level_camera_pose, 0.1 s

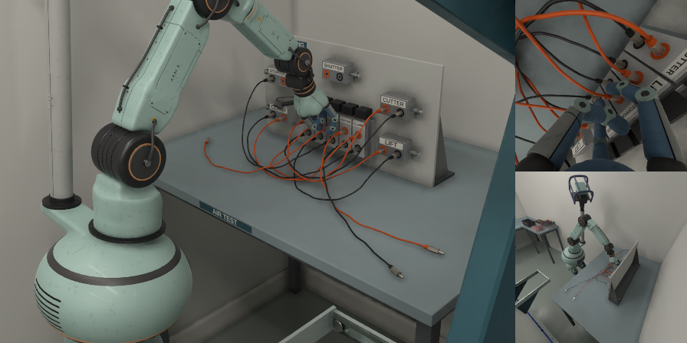R 153 671 1671, 32 90 30, 64 -44 62, 26, tips 0 28 100, 16 7 144, -16 7 144. Base. Camera 778, -2 43 90, 100 4 0
R538668668532590530564456562026t500500500i500500500m500500500 B500500500

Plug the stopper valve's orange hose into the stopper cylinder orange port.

Rt500500503i499501503m501502502
